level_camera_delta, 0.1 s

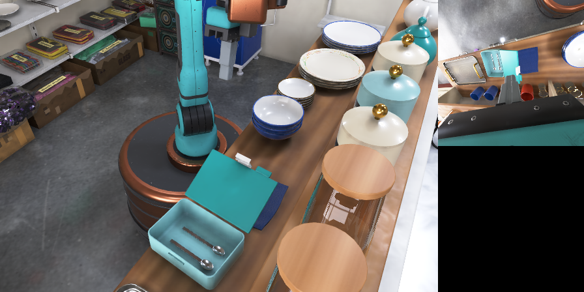R 13 378 620, -10 97 -23, 50 25 83, 0. Camera 694, 0 68 74, 100 0 0

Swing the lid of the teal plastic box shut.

R539548503477501508501
